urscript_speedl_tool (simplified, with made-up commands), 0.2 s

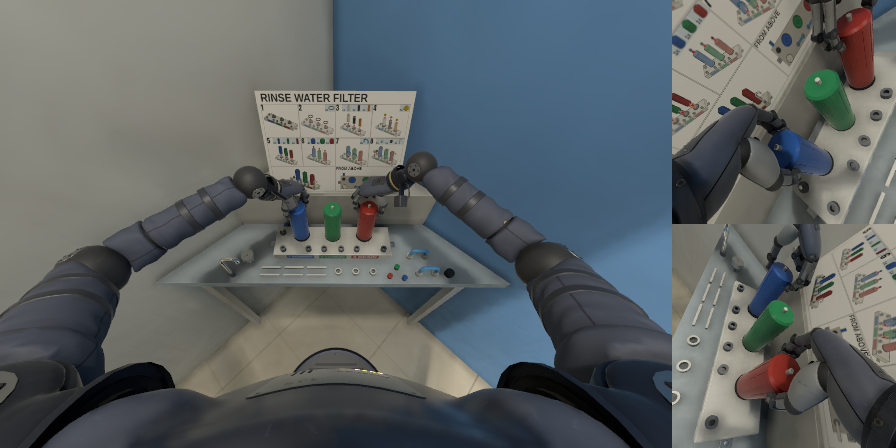R 103 556 444, 1 100 0, -92 1 39, 50, tips 16 13 125, 24 78 126, 6 78 126, -10 42 56, -22 42 51. L -126 556 445, -1 100 0, -55 -1 -84, 50, tips 15 -13 124, 24 -78 126, 5 -78 125, -10 -43 56, -22 -42 51. Base. Head 0 55. Camera 738, 0 82 57, 100 0 0

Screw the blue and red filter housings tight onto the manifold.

right: speedl(in_tool([-0.003, -0.007, 0.000, 0.02, 0.03, 1.68]), a=5)
right: rq_move(161)
right: set_thumb([0.000, 0.000, 0.000])
right: set_index([0.000, 0.000, 0.000])
right: set_middle([0.000, 0.000, 0.000])
right: set_ring([0.000, 0.000, 0.000])
right: set_little([0.000, 0.000, 0.000])
left: speedl(in_tool([0.002, -0.003, 0.005, 0.01, 0.00, 1.63]), a=5)
left: rq_move(161)
left: set_thumb([0.000, 0.000, 0.000])
left: set_index([0.000, 0.000, 0.000])
left: set_middle([0.000, 0.000, 0.000])
left: set_ring([0.000, 0.000, 0.000])
left: set_little([0.000, 0.000, 0.000])
set_base([0.000, 0.000, 0.00])
set_head([0.00, 0.00])
